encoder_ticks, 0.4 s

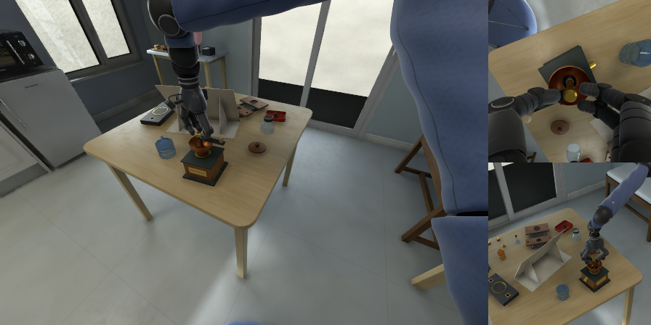R joints 121 7 -106 98 -73 28 142, 697 143 181, 1 1 -100, 78 62 1, 28, tips 0 -26 158, 15 25 160, -15 24 160. Torso joints 454. Base. Camera 140 -4 555, 74 -2 -68, -3 -100 0
3424,2128,838,3161,1216,2368,3665,28,0,-26,158,15,25,160,-15,24,160,454,0,0,2048

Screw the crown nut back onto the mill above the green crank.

3466,2116,783,3166,1279,2405,3165,28,0,-26,158,15,25,160,-15,24,160,453,0,0,2048
